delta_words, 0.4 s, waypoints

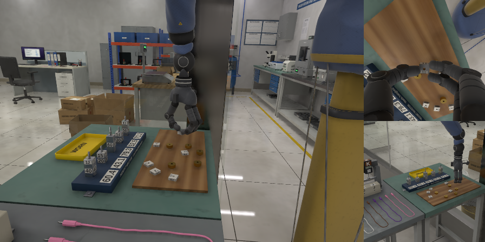R 8 304 814, 0 100 0, 79 0 -62, 16, tips 0 -20 159, 15 19 161, -15 19 161. Base. Camera 373, 1 31 95, 100 -3 0

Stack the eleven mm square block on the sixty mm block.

R left 142 up 53 near 60 ccw 21 close 15t500510495i500492496m500492496 B500500500
